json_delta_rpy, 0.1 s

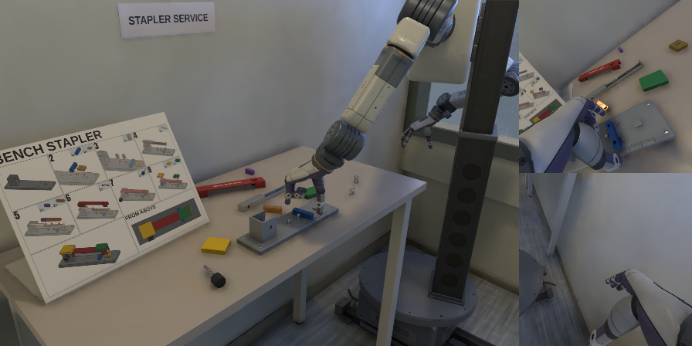R 100 -380 710, 0 0 -100, 97 26 0, 96, tips 15 -12 123, 21 106 124, 4 106 125, -13 107 122, -28 104 102. L 275 664 848, 0 -1 -100, -98 20 0, 53, tips 15 -2 125, 15 -95 126, 6 -44 74, -10 -40 66, -21 -39 60. Base. Camera -40 1607 1339, 39 -84 -38, -91 -42 0

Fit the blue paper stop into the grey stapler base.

{"left": {"position": {"x": 0.2, "y": 0.7, "z": -3.6}, "grip": 0.49, "thumb": {"thumb_x": 0.0, "thumb_y": -1.3, "thumb_z": 0.6}, "index": {"index_x": 0.0, "index_y": 1.6, "index_z": 0.3}}}
